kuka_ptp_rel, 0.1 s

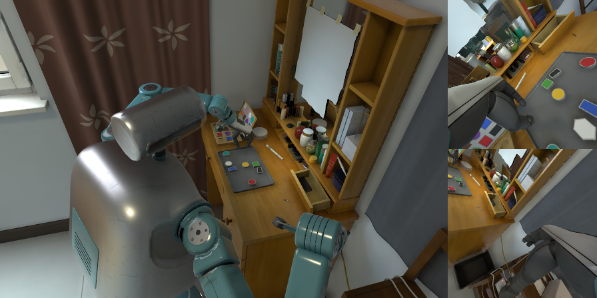R joints -40 66 110 135 102 -99 22, 332 -436 226, 0 0 -100, 100 0 0, 96, tips 15 -12 123, 21 106 124, 4 106 125. L joints 109 45 -92 102 74 -54 27, 619 141 61, 0 0 -100, -81 59 0, 13, tips 15 -27 124, 15 -67 125, 6 -43 74. Torso joints 120. Base. Camera -105 -576 877, 50 58 -64, 76 -65 0

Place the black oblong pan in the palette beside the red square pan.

L: PTP_REL {A1 -0.13, A2 -3.46, A3 0.06, A4 -0.50, A5 -1.46, A6 -0.89, A7 2.38}
L: GRIP(13.5)
